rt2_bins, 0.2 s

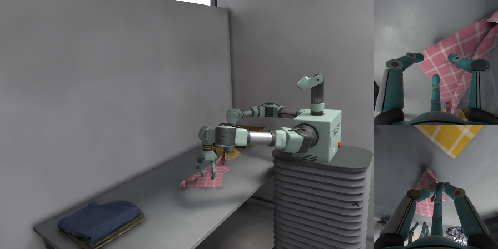R 593 -20 870, 11 23 -97, -99 2 -11, 0, tips 0 -5 147, 10 3 149, 2 5 144. L 504 322 850, 3 -1 -100, 83 56 2, 56, tips 0 36 146, 31 -18 147, -32 -18 147. Base. Camera -325 1475 1492, 62 -75 -24, -78 -62 -8

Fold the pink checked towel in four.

0 128 128 128 128 128 128 155 128 128 128 128 128 128 128 128 128 120 119 117 129 130 147 154 128 128 128 128 128 128 128 128 128 128 128 128
